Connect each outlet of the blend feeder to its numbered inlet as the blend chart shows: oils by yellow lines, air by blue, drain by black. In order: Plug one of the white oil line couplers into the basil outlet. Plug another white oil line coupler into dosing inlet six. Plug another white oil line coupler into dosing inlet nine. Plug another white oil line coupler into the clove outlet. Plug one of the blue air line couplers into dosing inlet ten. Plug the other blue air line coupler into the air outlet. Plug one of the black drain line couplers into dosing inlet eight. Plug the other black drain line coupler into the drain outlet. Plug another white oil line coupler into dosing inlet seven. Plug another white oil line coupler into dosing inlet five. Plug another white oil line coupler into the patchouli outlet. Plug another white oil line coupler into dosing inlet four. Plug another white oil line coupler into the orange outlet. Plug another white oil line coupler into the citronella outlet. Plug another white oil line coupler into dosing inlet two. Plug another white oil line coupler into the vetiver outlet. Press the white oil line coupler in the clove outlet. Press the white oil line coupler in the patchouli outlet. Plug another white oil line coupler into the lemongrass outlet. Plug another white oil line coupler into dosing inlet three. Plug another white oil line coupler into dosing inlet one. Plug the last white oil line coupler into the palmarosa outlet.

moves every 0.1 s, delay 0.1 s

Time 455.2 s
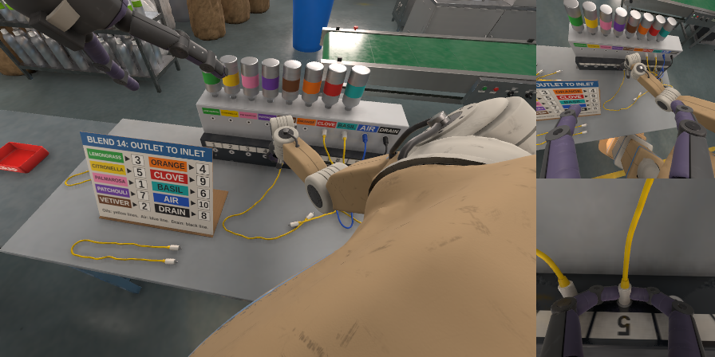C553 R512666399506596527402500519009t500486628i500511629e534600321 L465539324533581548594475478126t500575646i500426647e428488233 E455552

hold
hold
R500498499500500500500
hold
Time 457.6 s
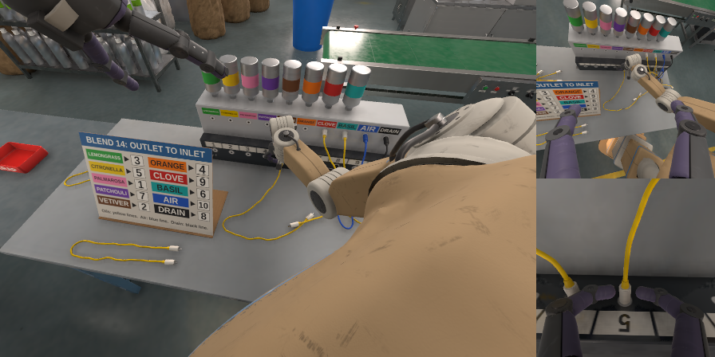C553 R512663395506596527402500519026t500479630i500521631e535602318 L465539324533582548594475478126t500575646i500426647e428488232 E455552

R495476467
R494477464
R494479466
R496486477
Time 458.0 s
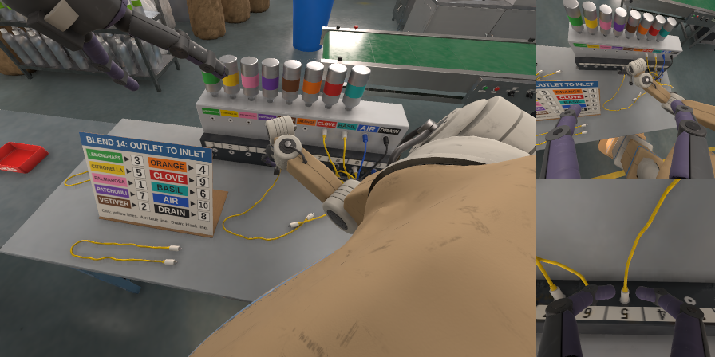C553 R509654382505596528402500519026t500479630i500521631e544606312 L465539324533582548594475478126t500575646i500426647e428488232 E455552

hold
hold
hold
R500498498
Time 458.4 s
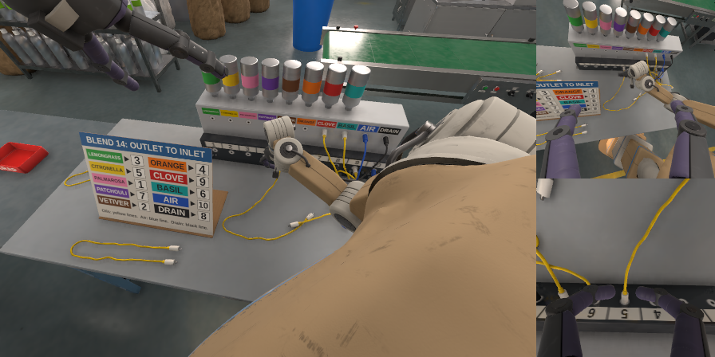C553 R509652378506596528402500519026t500479630i500521631e547606312 L465539324533582548594475478126t500575646i500426647e428488232 E455552

hold
R501498497
R501498497
hold
hold
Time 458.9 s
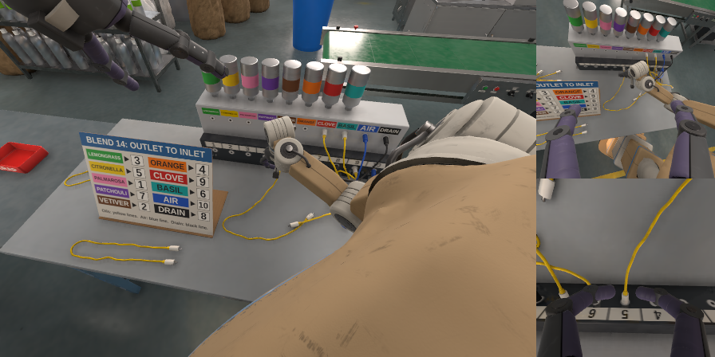C553 R509651378506596527402500519026t500479630i500521631e548606312 L465539324533581548594475478126t500575646i500426647e428488232 E455552

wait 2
Re496497507
Re495495511
R500498498500500500500e494495511
Re493495511
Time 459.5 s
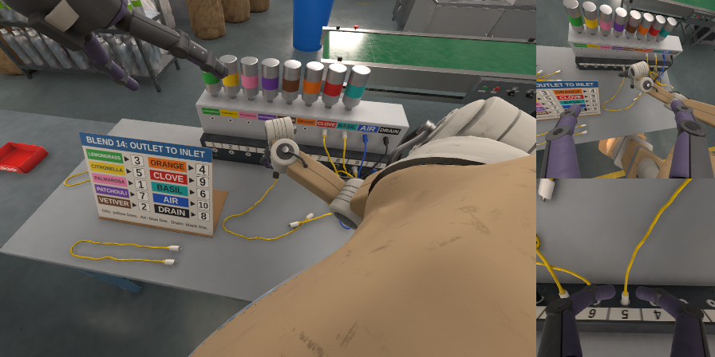C553 R509651378505596527402500519026t500479630i500521631e547605314 L465539324533581548594475478126t500575646i500426647e428488232 E455552

Re493495511
Re492494511
hold
hold
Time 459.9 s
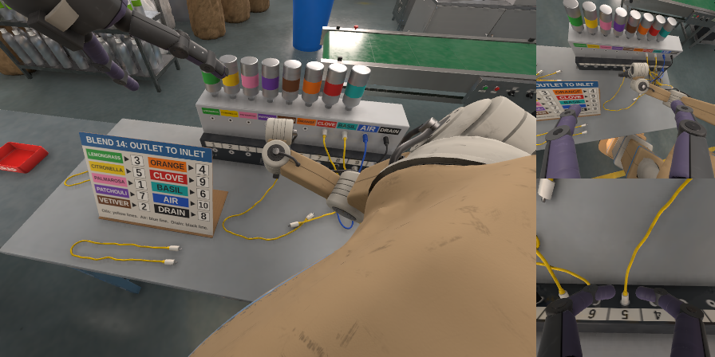C553 R509651378505596527402500519026t500479630i500521631e545603318 L465539324533582548594475478126t500575646i500426647e428488232 E455552

hold
hold
R502497501501499499500
R508493507505495496500
R515486515512487490500e522498503
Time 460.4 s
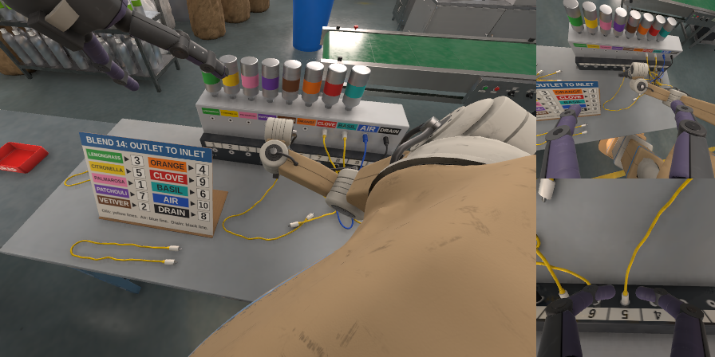C553 R509651378506596528402501518026t500479630i500521631e545603318 L465539324533581548594475478126t500575646i500426647e428488232 E455552

R517478520519477485500e538495504
R511473517524468482500e550491504
R498474503524459483500e556484504
R483482480519452485500e555479503
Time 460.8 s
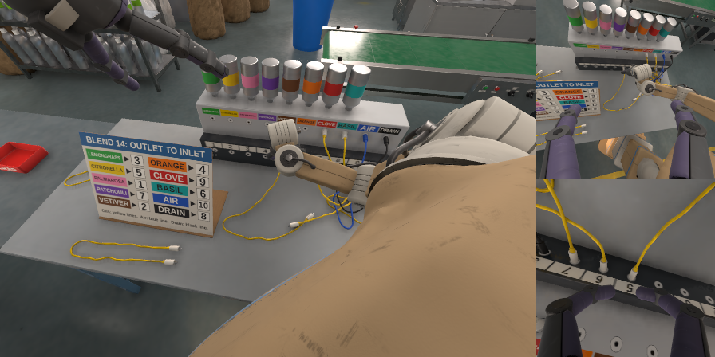C553 R515644386512584552402519491026t500479630i500521631e560600321 L466539324533581548594475478126t500575646i500426647e428488232 E455552

R475493456511451488500e550475502
R477503440504455492500e542475500
R483508435498462495500e532479498
R490508447496474497500e521488495
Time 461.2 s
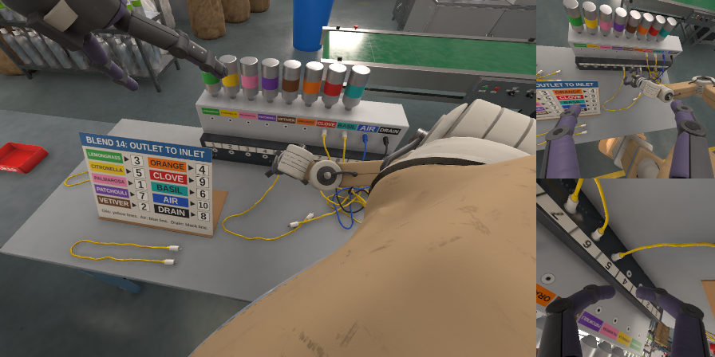C553 R507640373485573567432541439025t500479630i500521631e581588325 L465539324533581548594475478126t500575646i500426647e427488232 E455552

R496505468497487499500e511496495
Re504500496
R499500495499499500500
hold
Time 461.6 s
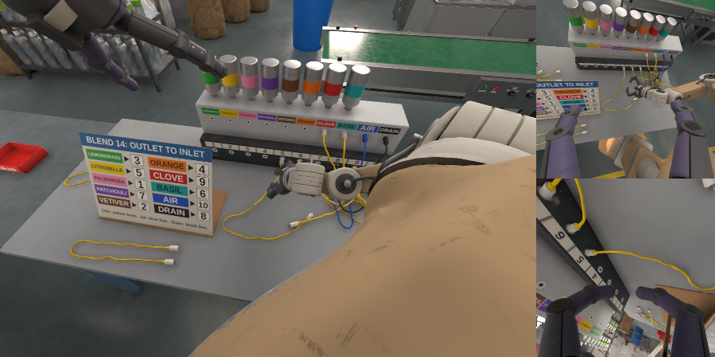C553 R504643360472576559450541424025t500479630i500521631e586585324 L465539324533582548594475478126t500575646i500426647e427488232 E455552

hold
R499499497501499500500
R494500497502494500500e500496506
R487504496503485501500e501491509
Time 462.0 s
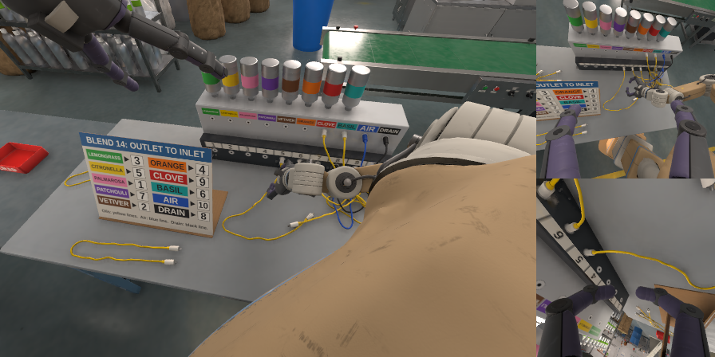C553 R504643359472576558451541423025t500479630i500521631e586585324 L465539324533581548594475478126t500575646i500426647e427488232 E455552

R482511491501476500500e502485513
R486519482497470498500e503479517
R500527473491468495500e504474519
R519532466484469492500e504471519
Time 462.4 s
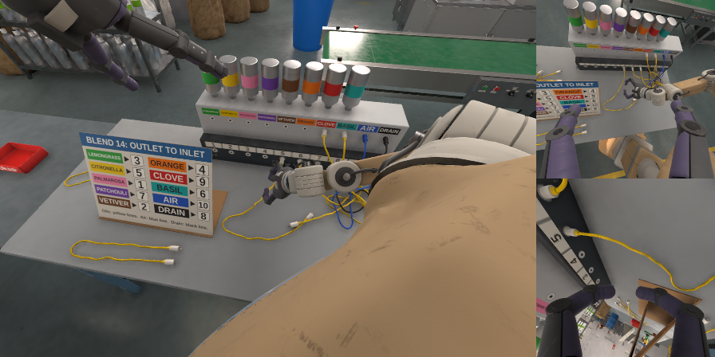C553 R497648356456576548476542412025t500479630i500521631e587580328 L465539324533581548594475478126t500575646i500426647e427488232 E455552

R538532463478474488500e504470518
R551525465476480486500
R552515471478487486500
R541507480483493489500
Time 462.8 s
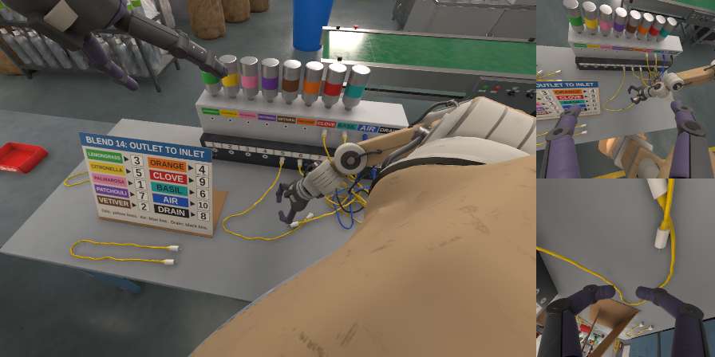C553 R510661341457590509515518403025t500479630i500521631e589568335 L465539324533581548594475478126t500575646i500426647e427488232 E455552

R523502489490497493500
hold
R501498498
hold
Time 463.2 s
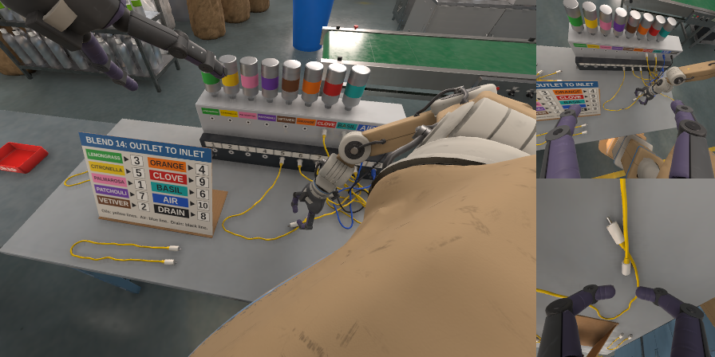C553 R521663336466594492522500403025t500479630i500521631e590564336 L465539324533581548594475478126t500575646i500426647e427488232 E455552

hold
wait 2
R500499500
hold
R500499499
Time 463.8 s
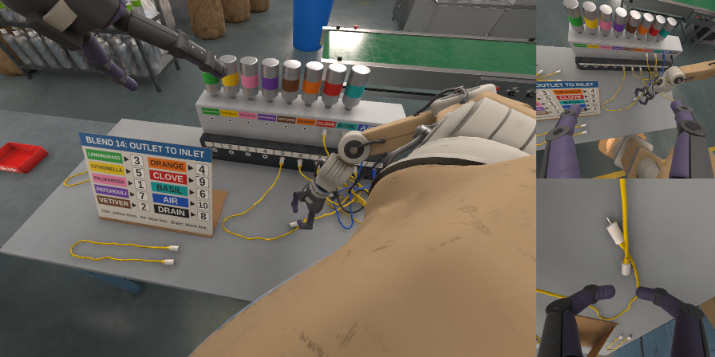C553 R521663336467594492523500403025t500479630i500521631e590564336 L465539324533582548594475478126t500575646i500426647e427488232 E455552

hold
hold
R499519497501500495500
R498536495502500491500
R498533495502500493500
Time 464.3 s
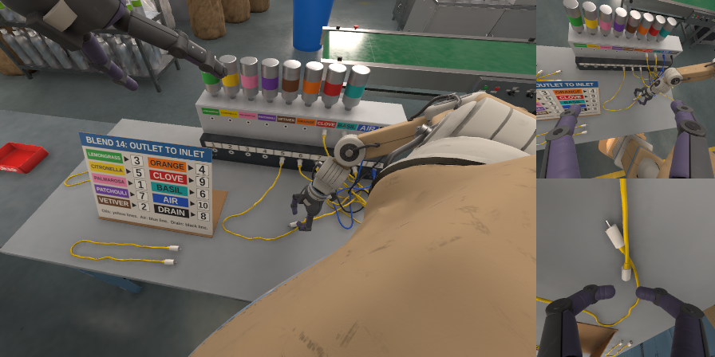C553 R521669336471595493523500403025t500479630i500521631e588567336 L465539324533582548594475478126t500575646i500426647e427488232 E455552

R499520498
R500509499
R500503499
R499500503500503500500
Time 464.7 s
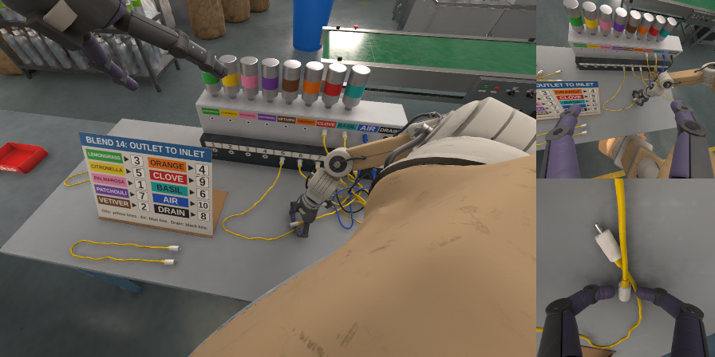C553 R521677335475597494523500403025t500479630i500521631e584576334 L465539324533581548594475478126t500575646i500426647e427488232 E455552

R498499508500506500500
R498499513500510499500
R498501513501511499500
R499501507
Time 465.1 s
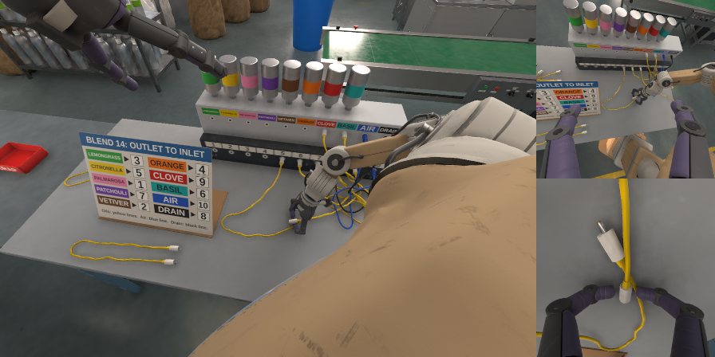C553 R520677340475597496512499401026t500479630i500521630e583577334 L465539324533582548594475478126t500575646i500426647e427488232 E455552

R500501500501501500500
R501501499500499500500i500500501
hold
hold
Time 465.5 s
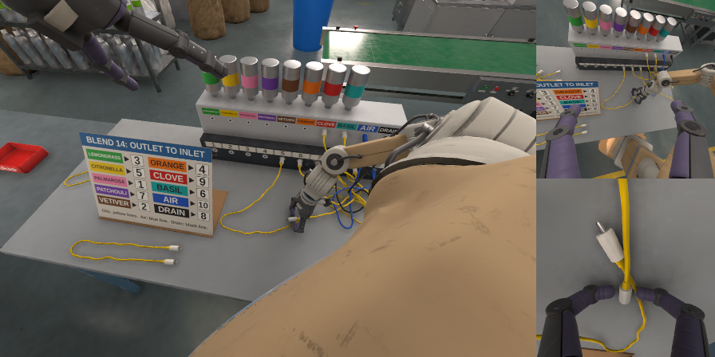C553 R520678341475597497510499400026t500479630i500521629e582577334 L465539324533581548594475478126t500575646i500426647e427488232 E455552

Rt500505500i500496502
Ri500496501
Ri500501501
Rt500503500
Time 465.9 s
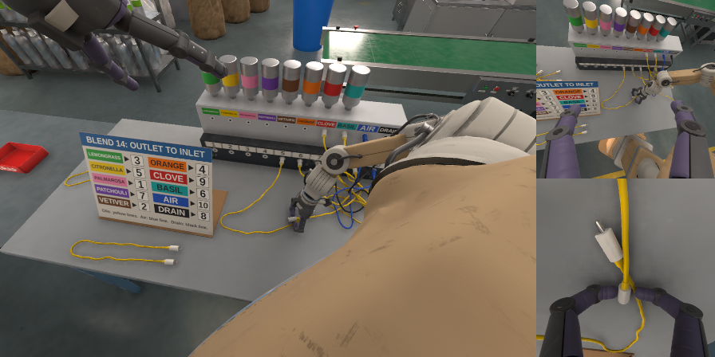C553 R520678341475597497510499400019t500483630i500519629e582577334 L465539324533581548594475478126t500575646i500426647e428488232 E455552

R500500499
Rt500503500
Rt500503500
Rt500503500
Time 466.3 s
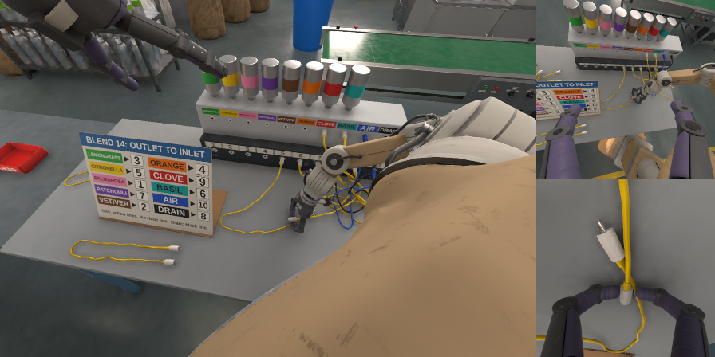C553 R520678341475597497510499400018t500485630i500521629e582577334 L465539324533582548594475478126t500575646i500426647e428488232 E455552

Rt500500498i500498500
Rt500506495i500488496
Rt500512491i500478489
Rt500516489i500474483
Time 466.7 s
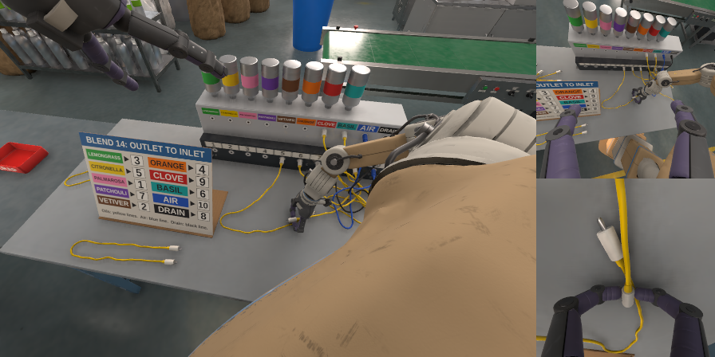C553 R520678341475597497510500400011t500488628i500517628e582577334 L465539324533581548594475478126t500575646i500426647e427488232 E455552

Rt500516490i500475484
Ri500476485
hold
Rt500516490i500475485
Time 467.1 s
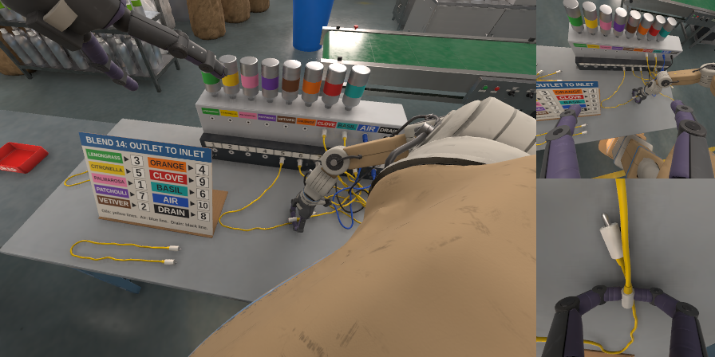C553 R520678340475597497510500400008t500490627i500515627e582578334 L465539324533581548594475478126t500575646i500426647e427488232 E455552

hold
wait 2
Rt500511493i500480489
Rt500501499i500491498
Rt500493502i500501502
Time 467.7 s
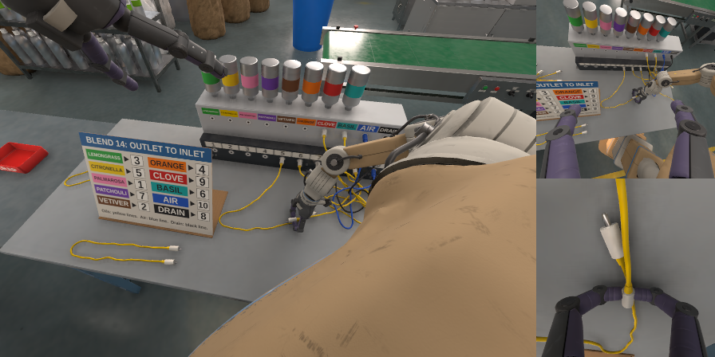C553 R520678340475597497510500401008t500490628i500515628e582578334 L465539324533581548594475478126t500575646i500426647e427488232 E455552

Rt500493502i500502502
Rt500494502i500503502
R499500499t500503500i500497500
Rt500512495i500484492
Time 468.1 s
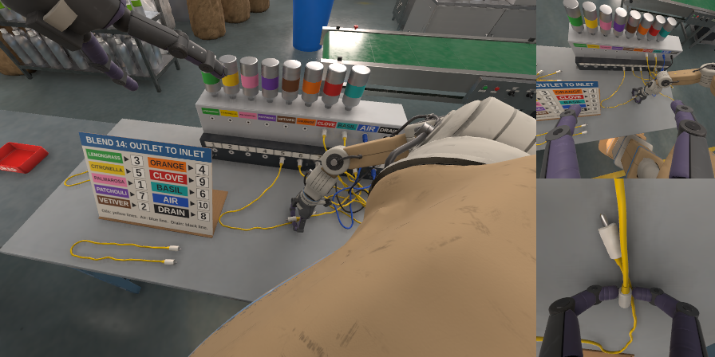C553 R520678340475597497510500401017t500483630i500516630e582578334 L465539324533581548594475478126t500575646i500426647e427488232 E455552

Rt500519489i500475483
Rt500517489i500476483
Rt500511494i500485491
Rt500511495i500485492
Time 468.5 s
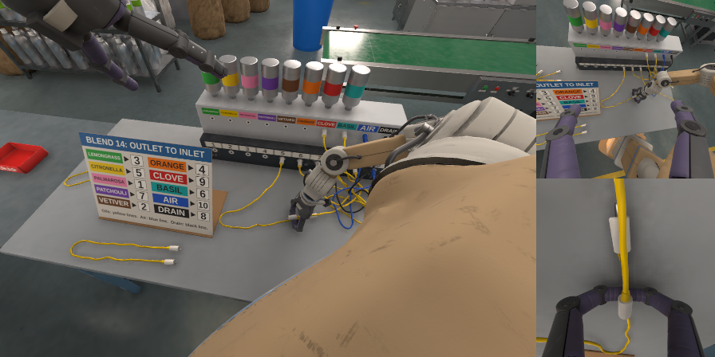C553 R520678341475597497510500401000t500491627i500508626e582578334 L465539324533582548594475478126t500575646i500426647e427488232 E455552

Rt500500501i500497501
Rt500506497i500488495
Rt500503499i500496499
Rt500509495i500487493
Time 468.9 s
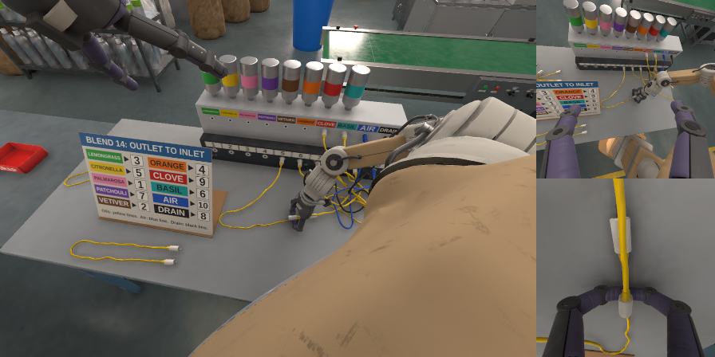C553 R520678341475597497510500401000t500491629i500508628e582578334 L465539324533581548594475478126t500575646i500426647e427488232 E455552

R499496499t500505498i500493497
R496483500500503501500t500511493i500484490
R491469502500508501500t500502500i500498500
R481467506500517502500t500509494i500487492
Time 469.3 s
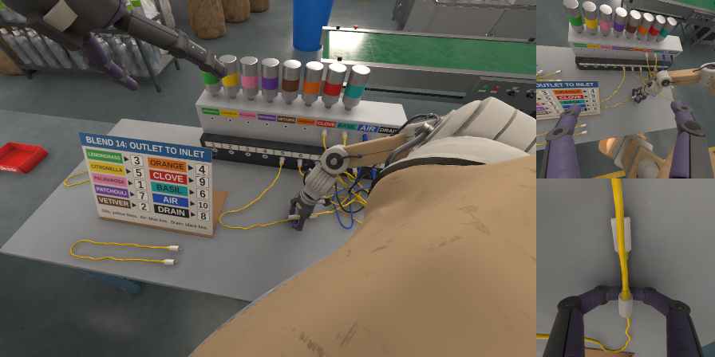C553 R519676341474597498509500400000t500492630i500508629e583577334 L465539324533582548594475478126t500575646i500426647e427488232 E455552

R471475510500525503500t500516488i500477483
R464481513501528503500t500519485i500473478
R463485515501528503500
R464485519501528503500
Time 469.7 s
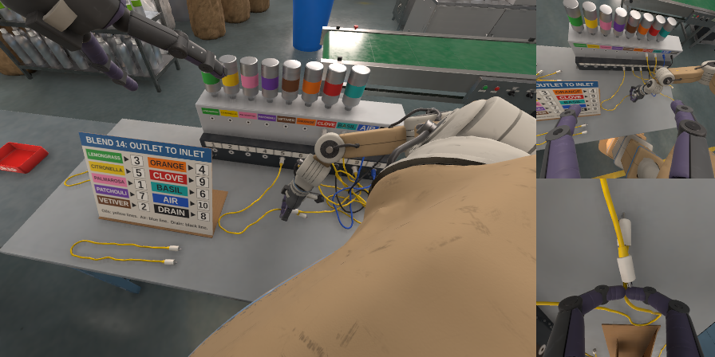C553 R509665345472596506478500403000t500492630i500507630e580577336 L465539324533581548594475478126t500575646i500426647e427488232 E455552

R468483522501528503500t500519484i500473477
R472481525502528502500
R474479527502528502500
R475478529503528502500
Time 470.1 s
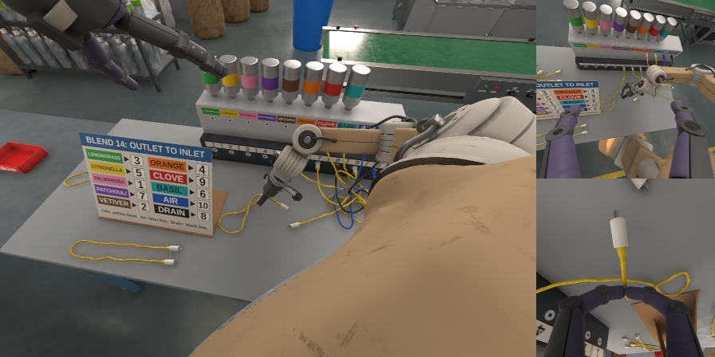C553 R495659355473594520440500420000t500492630i500507630e568583337 L465539324533582548594475478126t500575646i500426647e428488232 E455552

R479480527503526502500
R487486518502517501500
R495493506501507500500
hold
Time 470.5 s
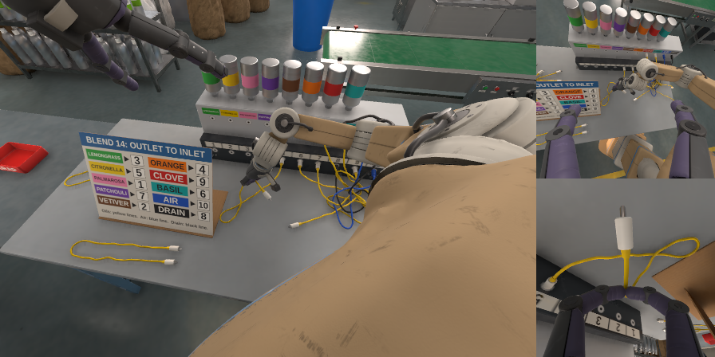C553 R487652366479593531417499444000t500492630i500507630e556584340 L465539324533582548594475478126t500575646i500426647e428488232 E455552

hold
hold
hold
hold
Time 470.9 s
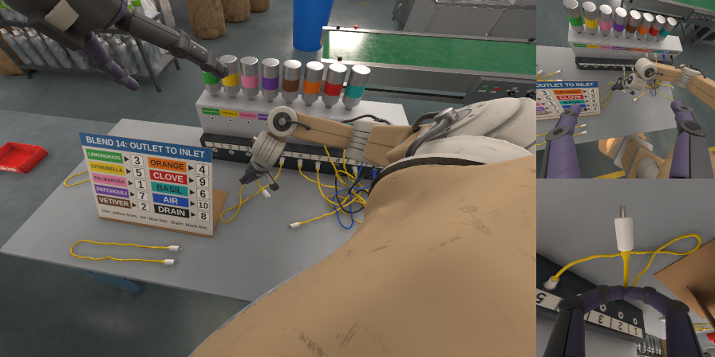C553 R487651367479593531416500445000t500492630i500507630e555585340 L465539324533582548594475478126t500575646i500426647e428488232 E455552

hold
R501508482499505499500
R501517466498510499500
R501521458498512499500
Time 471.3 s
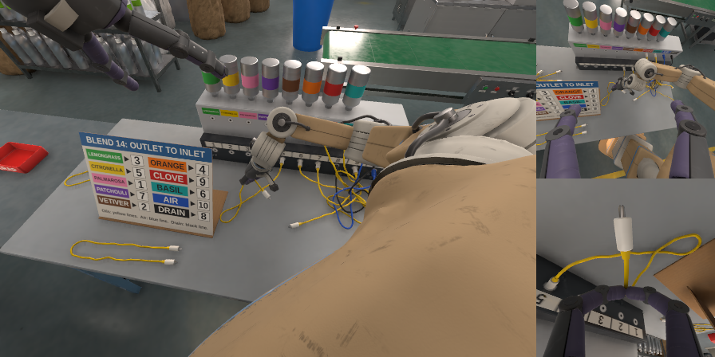C553 R487653364481593531415500448000t500492630i500507630e554586339 L465539324533582548594475478126t500575646i500426647e428488232 E455552

R501521458498511499500
R501522457498511499500
R501522458498512499500
R501522458498512499500
